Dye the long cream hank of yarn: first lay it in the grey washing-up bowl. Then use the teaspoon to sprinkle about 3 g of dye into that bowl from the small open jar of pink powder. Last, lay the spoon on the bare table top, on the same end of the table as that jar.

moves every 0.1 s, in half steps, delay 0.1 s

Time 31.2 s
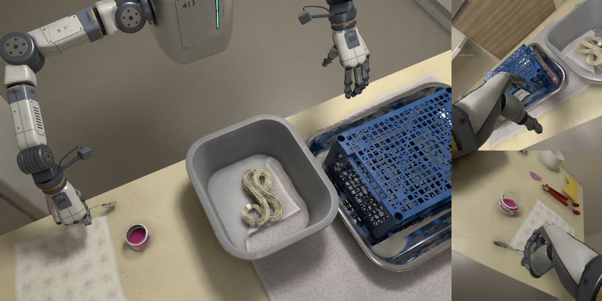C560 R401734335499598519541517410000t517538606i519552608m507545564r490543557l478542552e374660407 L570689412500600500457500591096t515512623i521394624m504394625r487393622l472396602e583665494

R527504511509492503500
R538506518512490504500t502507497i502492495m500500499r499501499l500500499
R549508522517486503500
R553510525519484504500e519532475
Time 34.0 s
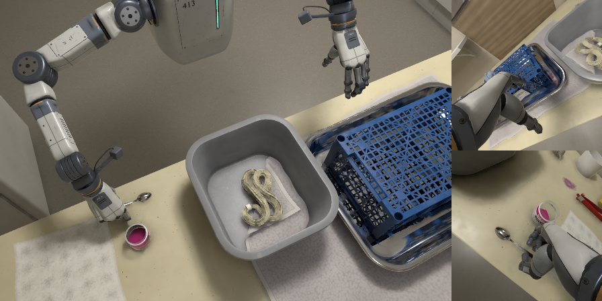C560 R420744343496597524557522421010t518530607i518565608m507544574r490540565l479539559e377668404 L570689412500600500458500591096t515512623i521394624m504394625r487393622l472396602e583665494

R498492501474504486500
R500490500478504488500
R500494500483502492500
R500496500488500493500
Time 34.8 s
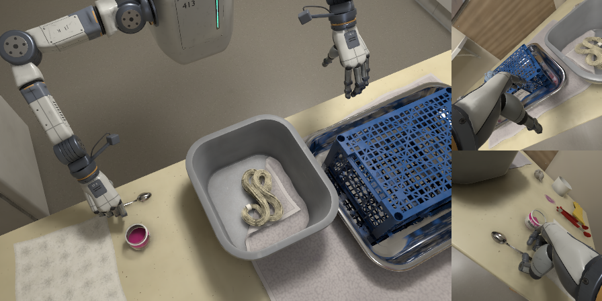C560 R421742342506600503556499417010t517530606i518565608m507544575r490540566l478539559e374659408 L570689412500600500457500591096t515512623i521394624m504394625r487393622l472396602e583665494

R499488503496500498500
R496474505489502498500
R493472507483502497500
R491474508479502497500
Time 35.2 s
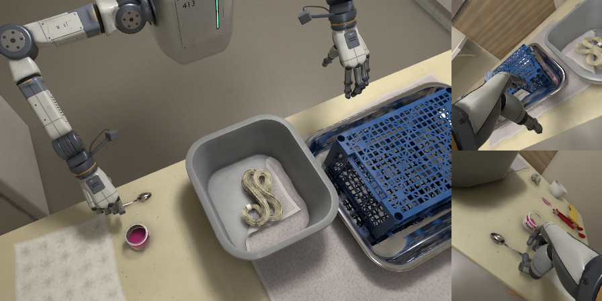C560 R420738343507600497555494417010t517530606i518565608m507544575r490540566l478539559e373655410 L570689412500600500457500591096t515512623i521394624m504394625r487393622l472396602e583665494

R490478507479502497500e491476523
R493484507485500496500e484502533
R496488505488500496500e484514530
R494490506487500499500e485516532
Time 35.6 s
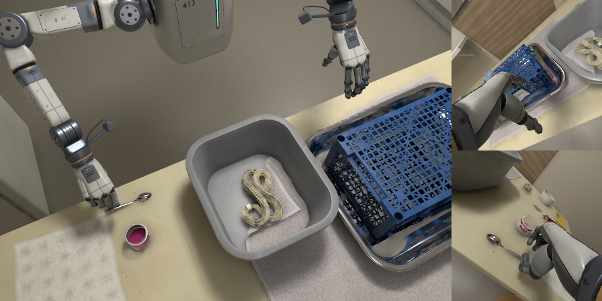C560 R418734344509598484554481418010t517530606i518565608m507544575r490540566l478539559e372650415 L570689412500600500458500591096t515512623i521394624m504394625r487393622l472396602e583665494

R494490506487500499500
R494490506486500497500
R492488506483502497500
R493488507483502497500
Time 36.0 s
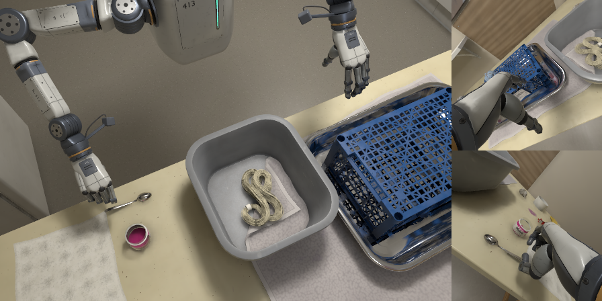C560 R417731345511596473554472421010t518530606i518565608m507544575r490540566l478539559e368654422 L570689412500600500457500591096t515512623i521394624m504394625r487393622l472396602e583665494

R493490507483500497500
R494492506486500497500
R498492504491500497500
R498496501
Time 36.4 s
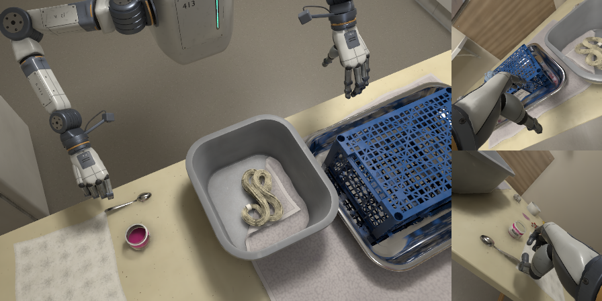C560 R416729346513592462552462424010t518530606i518565608m507544575r490540566l478539559e366662432 L570689412500600500457500591096t515512623i521394624m504394625r487393622l472396602e583665494

hold
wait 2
Rt500499501i500501502
Rt501494508i499508510m499501506
Rt501483516i500523517m498511531
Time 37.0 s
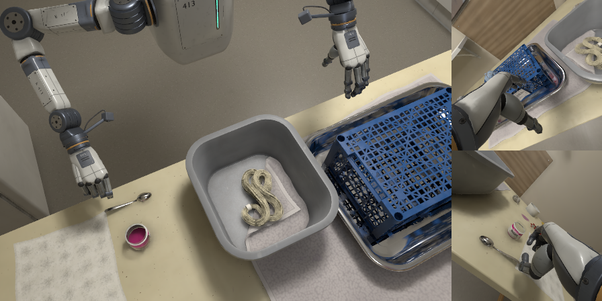C560 R416729346513591462552461424010t517529607i518565608m507544575r490540566l478539559e366663433 L570689412500600500457500591096t515512623i521394624m504394625r487393622l472396602e583665494

Rt499469517i502534514m499540548
Rt499470510i504531505m500553542
Rt498475501i506516500m502550520
Rt498487498i505506499m501528503
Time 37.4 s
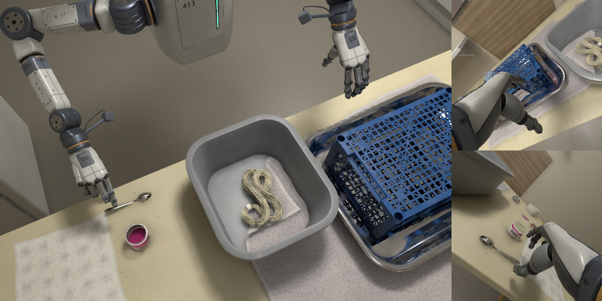C560 R416729346513591462552461424073t517500626i519600626m505577622r490540566l478539559e366662433 L570689412500600500458500591096t515512623i521394624m504394625r487393622l472396602e583665494

Rm501513499
hold
hold
hold
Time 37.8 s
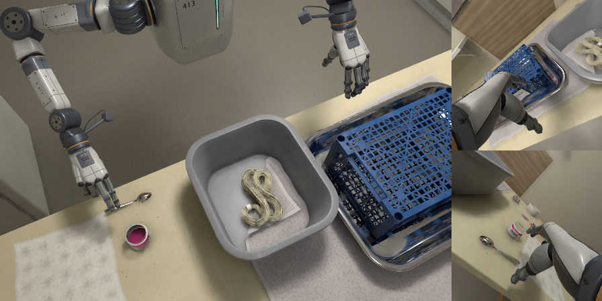C560 R416729346513591462552461424096t515488623i524606624m506606625r490540566l478539559e366662433 L570689412500600500458500591096t515512623i521394624m504394625r487393622l472396602e583665494

Re499494498
hold
hold
Re499496498
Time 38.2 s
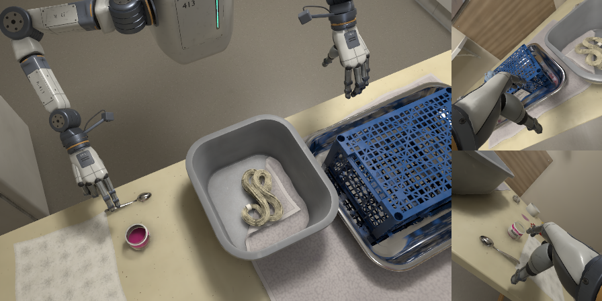C560 R416729346513592462552461424096t515488623i524606624m507606625r490540566l478539559e366662433 L570689412500600500458500591096t515512623i521394624m504394625r487393622l472396602e583665494

hold
Re499494496
hold
hold
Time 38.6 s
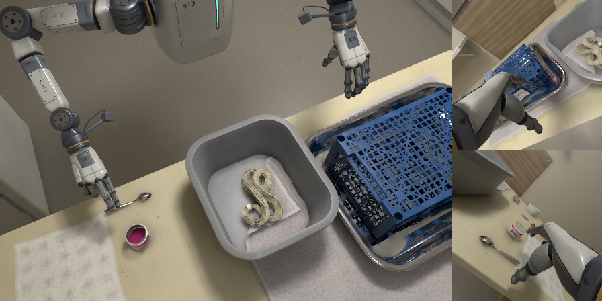C560 R416729346513592462552461424096t515488623i524606624m507606625r490540566l478539559e366661432 L570689412500600500457500591096t515512623i521394624m504394625r487393622l472396602e583665494

Re499494496
hold
hold
Re499496496
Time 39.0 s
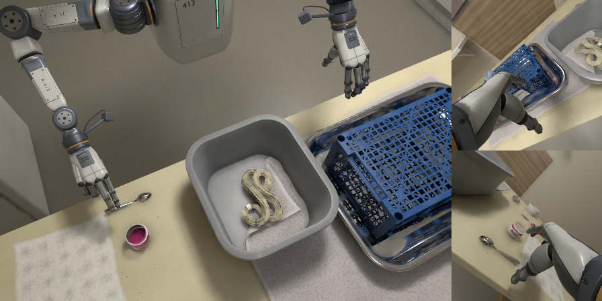C560 R416729346513592462552461424096t515488623i524606624m507606625r490540566l478539559e366660432 L570689412500600500458500591096t515512623i521394624m504394625r487393622l472396602e583665494

hold
Re498492494
hold
Re499492496
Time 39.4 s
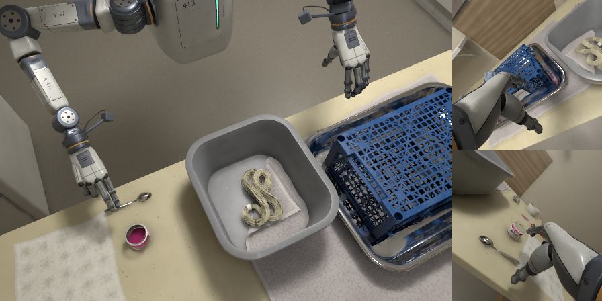C560 R416729346513592462553461424096t515488623i524606624m507606625r490540566l478539559e366659431 L570689412500600500458500591096t515512623i521394624m504394625r487393622l472396602e583665494

hold
Re502488492 Le501498502
R502500499
R503500501500500500500e504484488
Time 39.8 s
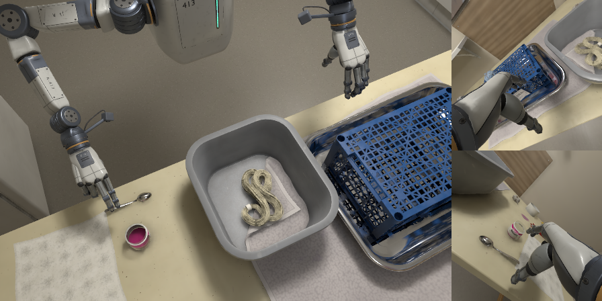C560 R416729346513592462552461424096t515488623i524606624m507606625r490540566l478539559e367657429 L570689412500600500458500591096t515512623i521394624m504394625r487393622l472396602e583664495

Re504484488
Re504484488
Re504482488
hold
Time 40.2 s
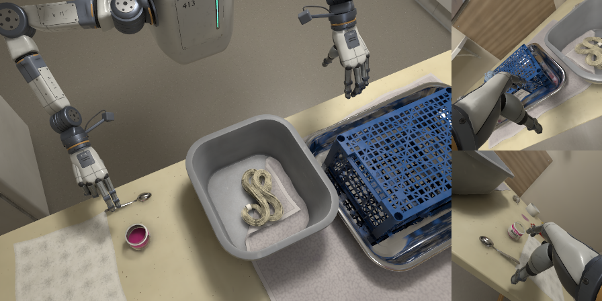C560 R416729346513592462552461424096t515488623i524606624m507606625r490540566l478539559e367654427 L570689412500600500458500591096t515512623i521394624m504394625r487393622l472396602e583664495

Re505484487
Re508480480
Re508482483
Re507484486
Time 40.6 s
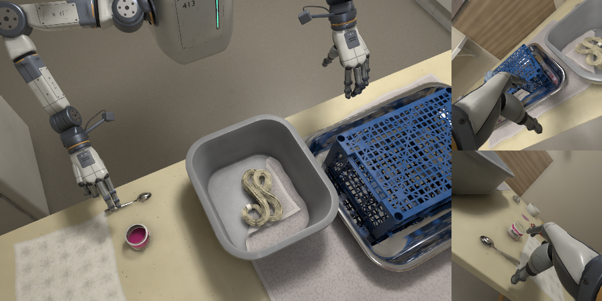C560 R416729346513592462552461424096t515488623i524606624m507606625r490540566l478539559e368650424 L570689412500600500458500591096t515512623i521394624m504394625r487393622l472396602e583664495

Rt500508501i500494501m500496500e507484486
R500502500497500499500t500516501i500486501m500488500
R500504500494500499500t500515501i500486501
R498504501493502497500t500513500i500489500m500488500
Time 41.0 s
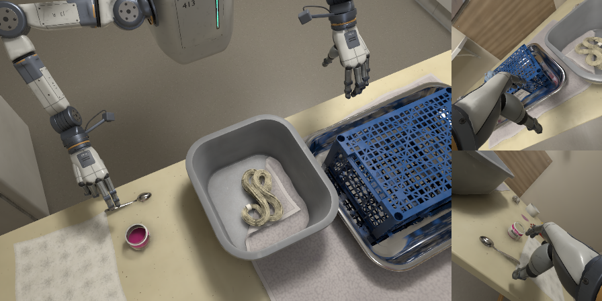C560 R416729346513591461552460425083t516499624i524595626m506598625r490540566l478539559e370647421 L570689412500600500458500591096t515512623i521394624m504394625r487393622l472396602e583664495

R498506501493502497500t499513500i500489500m500488500
R500506500493500500500t499514500i500489500m500488500
R498506501493500500500t500514500i500489500m500488500
R498506501492500498500t500511500i500488500m500488500
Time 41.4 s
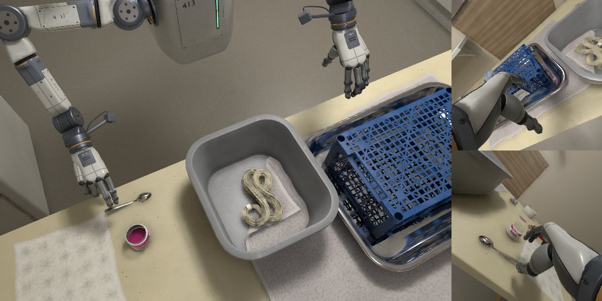C560 R416730346514589456551455427053t515515624i524581626m506584625r490540566l478539559e370648420 L570689412500600500458500591096t515512623i521394624m504394625r487393622l472396602e583664495

R497508499492500498500t500509500i500488500m500488500
R497508499492500498500t500509500i500487500m500488500
R500506500492500498500t500509500i500489500m500487500
R501506502494502499500t500505500i500494500m500494500
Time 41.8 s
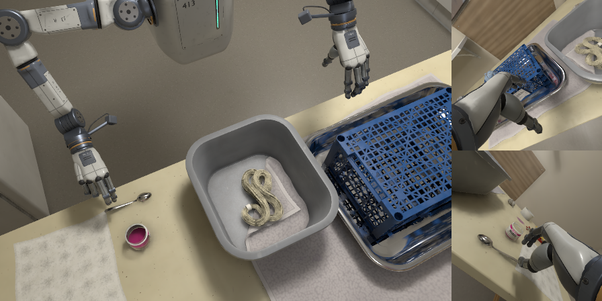C560 R415731346515585450551450430026t515527625i524566626m506569626r490540566l478539559e370650419 L570689412500600500458500591096t515512623i521394624m504394625r487393622l472396602e583664495

R500506500493502500500t500504500i500496500m500494500
R498506501492500498500t500500499i500498499m500498499
R498508501492500498500t501505499i500496499m500496499r500500499l501500499
R499506498492500498500t500501500i500499500m500499500r501500500l501500500
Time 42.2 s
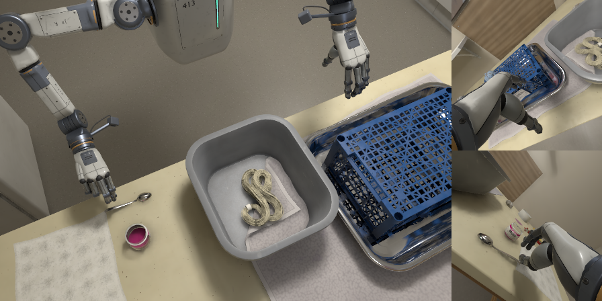C560 R415732346516582445550445433015t515531624i524561625m506562625r490540566l478539559e370652418 L570689412500600500457500591096t515512623i521394624m504394625r487393622l472396602e583664495

R500506500492500498500t501505499i500498499m500498499r500500499l500500499
R498508501492500498500t501508498i499496499m500496499r500500497l500500497
R497506499492502498500t500499500i500501500m500500501r500500501l500500501
R500506500492502498500t499497501m500502501
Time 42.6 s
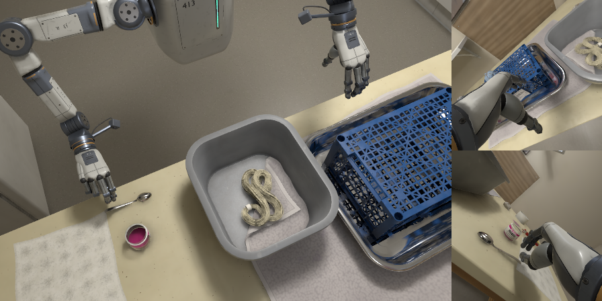C560 R415734346516578439549440436005t516538623i523557624m506558625r490540564l479539558e371655415 L570689412500600500458500591096t515512623i521394624m504394625r487393622l472396602e583664495

R500508500492500498500r500500502l500500502
R497506499493500500500m500501500
R498506501494500499500
R500508500493500497500
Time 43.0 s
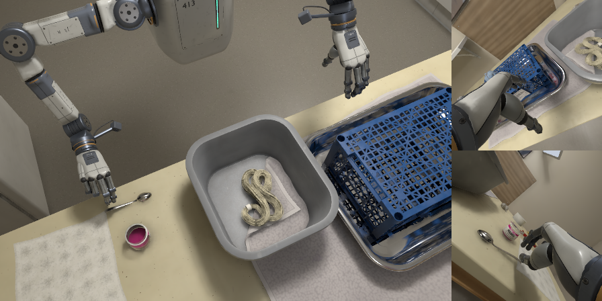C560 R415735345517574435548437439013t515533624i524560625m506561625r490540566l478539560e371657414 L570689412500600500458500591096t515512623i521394624m504394625r487393622l472396602e583664495

R500508500492500498500
R500506500492502498500
R498506501492502498500
R498506501492500498500
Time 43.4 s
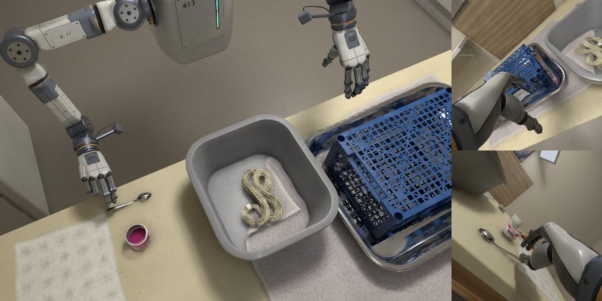C560 R415736345517570431547432443013t515533624i524560625m506561625r490540566l478539560e372660412 L570689412500600500458500591096t515512623i521394624m504394625r487393622l472396602e583664495

R500504500494500499500
R499504498494500499500
R499504498494500499500
R500502500
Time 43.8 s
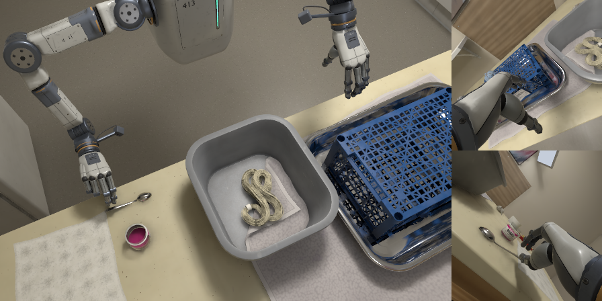C560 R415737345518566427546429447013t515533624i524560625m506561625r490540566l478539560e373662411 L570689412500600500458500591096t515512623i521394624m504394625r487393622l472396602e583664495

hold
hold
R502508499
R502516499
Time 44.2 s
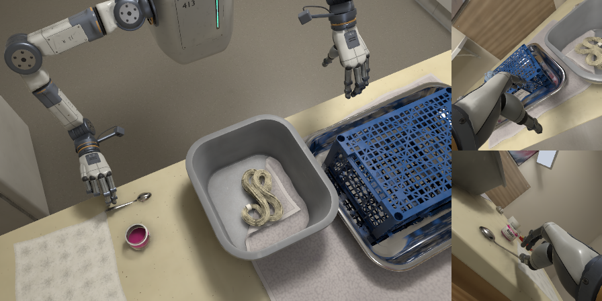C560 R415737345518566427546429447013t515533624i524560625m506561625r490540566l478539560e373663410 L570689412500600500458500591096t515512623i521394624m504394625r487393622l472396602e583664495

R502518499
R499518498
R500518500
R500514500
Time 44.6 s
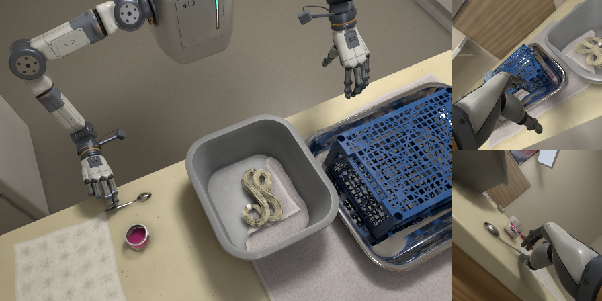C560 R415741345518566427546429447013t515533624i524560625m506561625r490540566l478539560e374666409 L570689412500600500458500591096t515512623i521394624m504394625r487393622l472396602e583664495

R500510500
R500508500
R500506500
Rt501498501
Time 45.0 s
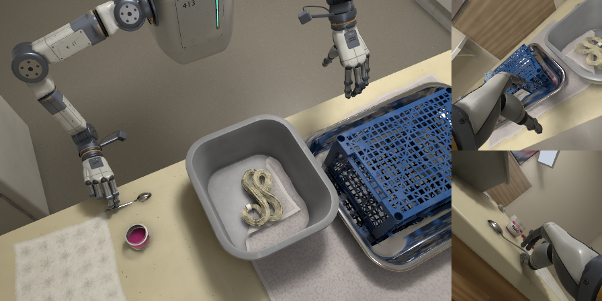C560 R415743345518566427546429447011t514535624i524560625m506561625r490540566l478539560e375668408 L570689412500600500458500591096t515512623i521394624m504394625r487393622l472396602e583664495

Rt501497501
Rt501496501
Rt502495501
hold
R501502497t502494502
R499500496502500499500t502494502
R500496493502500496500t502493502
R500498490504500495500
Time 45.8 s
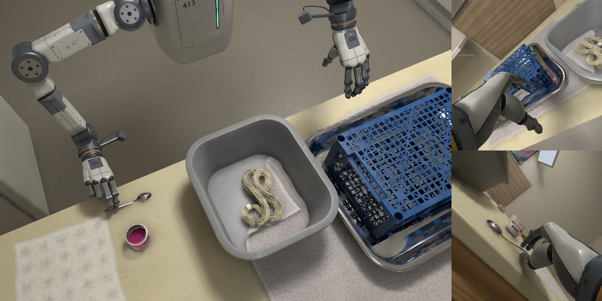C560 R415743344519566427546429447011t515534624i524560625m506561625r490540566l478539560e375668408 L570689412500600500458500591096t515512623i521394624m504394625r487393622l472396602e583664495

R502502484504500495500
R503504486
R503504491t500495501
hold
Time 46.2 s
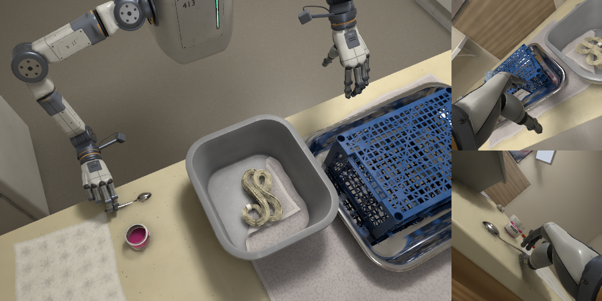C560 R415743342520567428544428446013t516533624i524560625m506561625r490540566l478539560e375668407 L570689412500600500458500591096t515512623i521394624m504394625r487393622l472396602e583664495

hold
hold
R502504496t499495501
hold
R502504496
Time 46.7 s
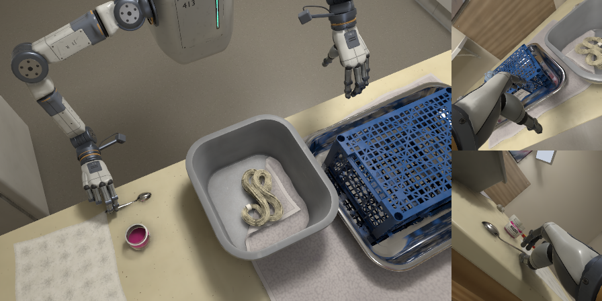C560 R415743341520567428544428446013t515533624i524560625m506561625r490540566l478539560e375668407 L570689412500600500458500591096t515512623i521394624m504394625r487393622l472396602e583664495

R502504496
Rt500494501
Rt500494501
R501504497
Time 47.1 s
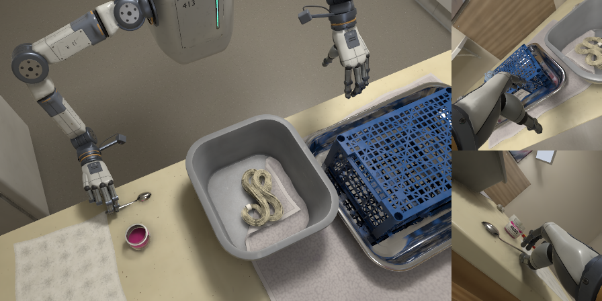C560 R416743341520567428544428446013t515533624i524560625m506561625r490540566l478539560e375668407 L570689412500600500458500591096t515512623i521394624m504394625r487393622l472396602e583664495

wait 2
R497504495502498496500
R493504493504496492500
R493504493504496492500
R496506493504496495500
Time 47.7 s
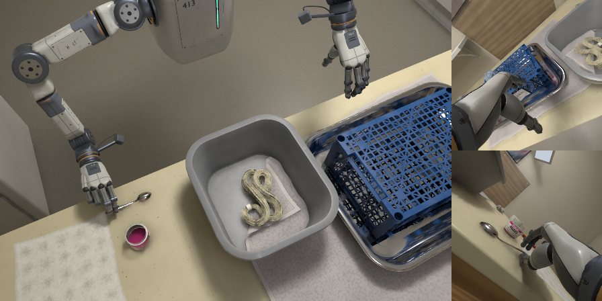C560 R415743340523567430542428445013t516533624i524560625m506561625r490540566l478539560e375668407 L570689412500600500458500591096t515512623i521394624m504394625r487393622l472396602e583664495

R497506495
Rt498494501
R501504497500500500500
hold
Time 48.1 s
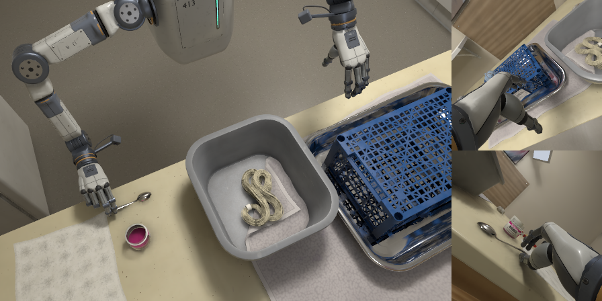C560 R414743340526567431541427445012t516534624i524560625m506561625r490540566l478539560e376668407 L570689412500600500458500591096t515512623i521394624m504394625r487393622l472396602e583664495

R499504498t498500501i500496500m500495500
Rt499502501
Rt499503500i500496500m500495500
Rt500504500i500495500m500494500
Rt500504500
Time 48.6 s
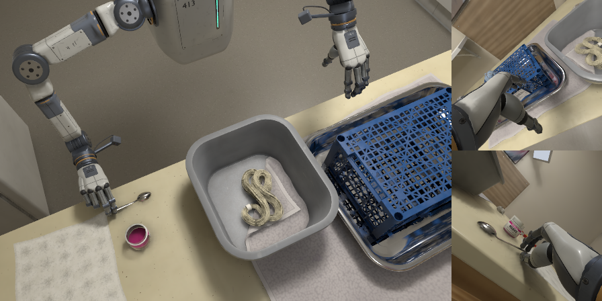C560 R414743340526567431541428445004t515537624i524556625m506556626r490540566l478539560e376669407 L570689412500600500458500591096t515512623i521394624m504394625r487393622l472396602e583664495

Rt500504500i500495500m500495500
Rt500503499i499499500m500499499
Rt501507497i499497498m499497497r500500498l501500498
Rt501512495i498495497m499495496r500500497
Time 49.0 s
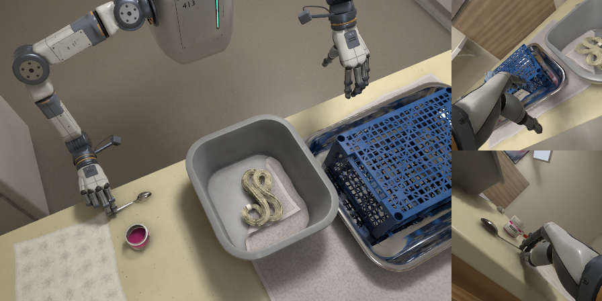C560 R414743340526567431541428445000t515538625i524553626m507552626r490540566l478539560e376669407 L570689412500600500458500591096t515512623i521394624m504394625r487393622l472396602e583664495

Rr500500497l501500497
Rt501511496i499494498r500500497
R500498500m500495498r500500497l501500497
R500496500r500500497
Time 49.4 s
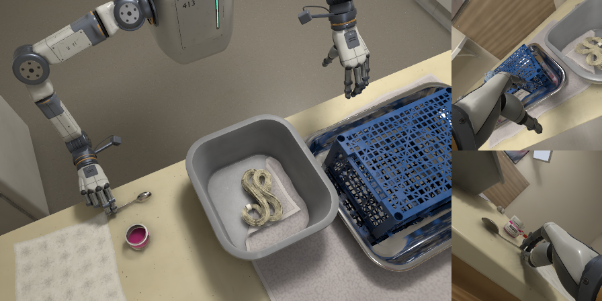C560 R414743340526567431541427445000t515540624i523553625m506552625r490540563l479539557e376669407 L570689412500600500458500591096t515512623i521394624m504394625r487393622l472396602e583664495

R500490500r500500497l500500498
R500486500r500500497l500500498
R500484500
R500484500m499494497r500501498l500501498
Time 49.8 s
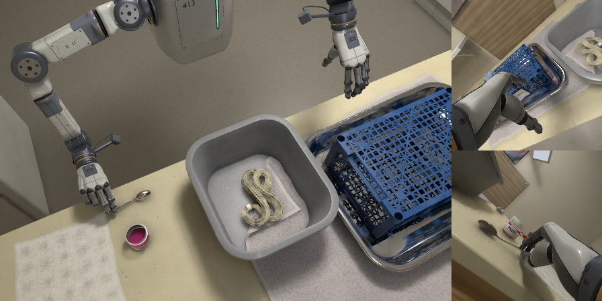C560 R414741340526567431541427445000t515540624i524553625m507553625r491540559l479539554e375667408 L570689412500600500458500591096t515512623i521394624m504394625r487393622l472396602e583664495

R500486500
R500486500
R500490500r499501499l500501499
R500494500
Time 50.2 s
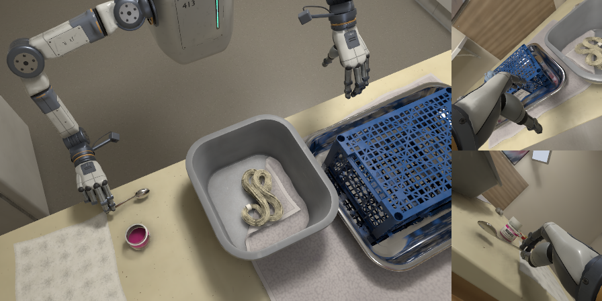C560 R414738340526567431541428445000t515540624i524552625m506552625r491541557l479540552e374665409 L570689412500600500458500591096t515512623i521394624m504394625r487393622l472396602e583664495

hold
Rr500502499l500501499
hold
hold
R502492496496498505500
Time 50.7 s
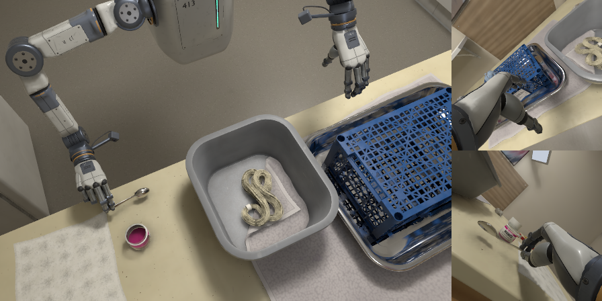C560 R414737340526567431541427445000t515540624i524552625m506552625r490543556l478542551e374664409 L570689412500600500458500591096t515512623i521394624m504394625r487393622l472396602e583664495

R507482493492494510500
R512468489488490515500
R517460486485488520500
R519456485480488523500
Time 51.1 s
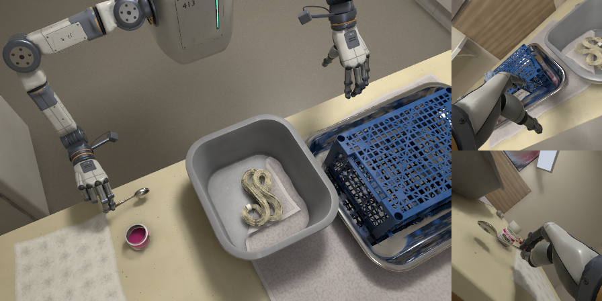C560 R416732338524565428551428452000t515540624i524552625m506552625r490543556l478542551e373662410 L570689412500600500458500591096t515512623i521394624m504394625r487393622l472396602e583664495

R519454485478486525500
R518452483481486525500
R519452482481486525500
R520454484480486523500
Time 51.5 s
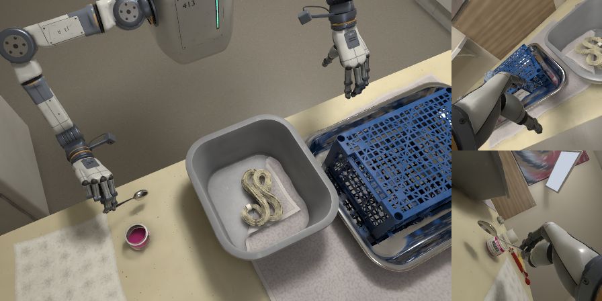C560 R420722334519558421569434469000t515540624i524552625m506552625r490543556l478542551e372658413 L570689412500600500458500591096t515512623i521394624m504394625r487393622l472396602e583664495

R518454483480486523500
R516456484481486525500
R514460485483488521500
R512470489488490515500
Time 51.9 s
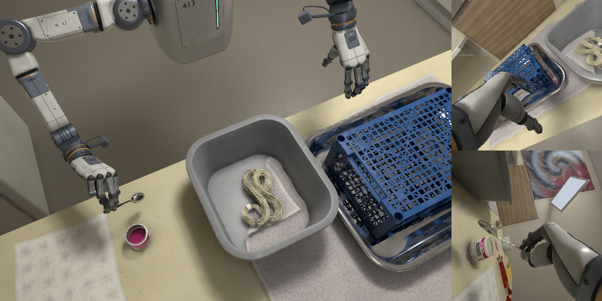C560 R424711330518549414582445486000t515540624i524552625m506552625r490543556l478542551e371654415 L570689412500600500458500591096t515512623i521394624m504394625r487393622l472396602e583664495

R509478492491494511500
hold
R502496499
hold
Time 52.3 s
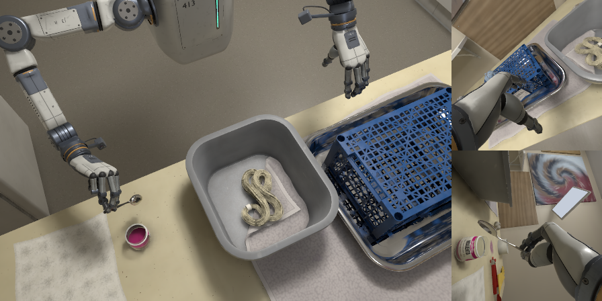C560 R425707328518545413586450492000t515540624i524552625m506552625r490543556l478542551e371653416 L570689412500600500458500591096t515512623i521394624m504394625r487393622l472396602e583664495

hold
R507496507495500503500
R516492513490502509500
R528486520483504514500
R536482524477506520500
